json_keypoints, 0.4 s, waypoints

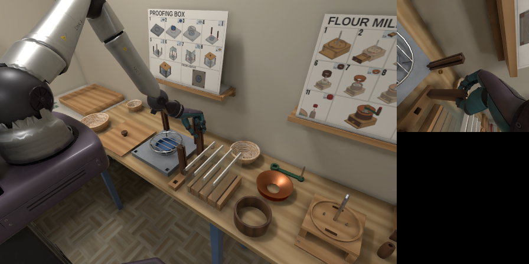R 549 -32 164, 0 -47 -88, 100 -1 0, 18, tips 15 31 124, 24 64 125, 6 64 125, -10 40 60, -21 39 54. Base. Camera -16 -493 702, 63 51 -59, 59 -80 -6
{"arm": {"points": [549.4, 23.8, 270.6, 530.3, -32.1, 164.4, 568.3, -32.3, 164.5], "thumb": [15.3, 30.8, 124.1], "index": [23.9, 64.0, 125.4], "middle": [5.8, 63.7, 125.1], "ring": [-9.7, 39.7, 59.7], "little": [-21.1, 39.2, 54.2]}, "base": [0.0, 0.0, 0.000]}

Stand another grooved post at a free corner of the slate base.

{"arm": {"points": [549.1, 24.1, 292.2, 537.9, -32.0, 186.1, 561.0, -32.0, 186.1], "thumb": [18.2, 59.2, 112.3], "index": [21.6, 48.3, 120.2], "middle": [5.3, 49.1, 118.9], "ring": [-9.8, 40.8, 57.1], "little": [-21.3, 40.7, 51.7]}, "base": [0.0, -0.1, 0.000]}
